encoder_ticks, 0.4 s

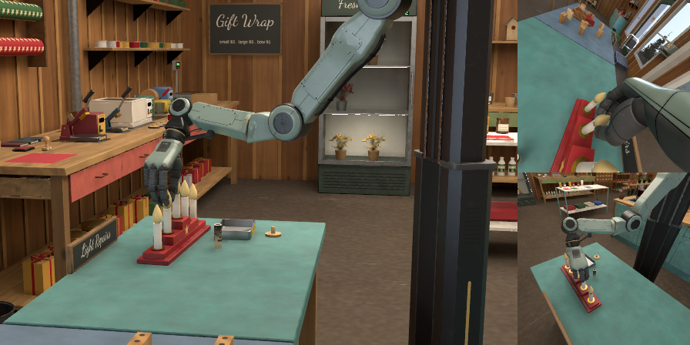R joints 37 32 66 37 -97 -85, 612 -246 158, 0 0 -100, 60 80 0, 20, tips 19 35 148, 31 75 150, 8 74 150, -14 48 79. Torso joints 823. Camera 703 1741 567, -17 -97 -17, -98 17 0
2468,2416,2799,2472,947,1080,20,19,35,148,31,75,150,8,74,150,-14,48,79,823

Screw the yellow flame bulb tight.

2454,2276,3025,2378,1115,1475,3,21,47,145,30,69,148,8,68,147,-14,49,74,824
